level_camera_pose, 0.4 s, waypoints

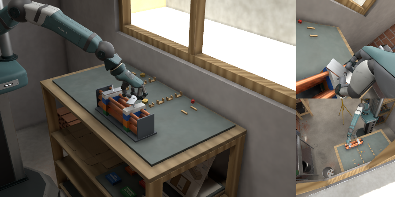R -61 696 1285, -1 100 9, 94 4 -33, 15, tips 18 26 107, 17 66 108, 6 45 63. Base. Camera 853, 0 47 88, 100 1 0
R485674571499600509594504467015t500500500i500500500m500500500 B500500500

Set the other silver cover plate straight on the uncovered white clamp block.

R485677571504598517589504455000t500508497i502491496m500500501
